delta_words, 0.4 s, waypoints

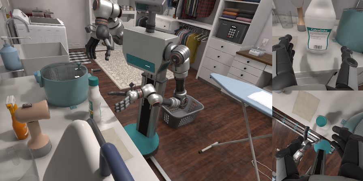R -160 302 797, -2 94 -35, -89 15 43, 76, tips 0 -47 145, 23 46 147, 0 46 147, -23 45 147. L -82 563 789, -92 13 -38, -39 0 92, 126, tips 0 75 145, 23 -73 147, 0 -73 147, -23 -73 147. Camera 1570, 5 52 85, 100 -9 0

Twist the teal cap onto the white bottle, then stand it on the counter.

done
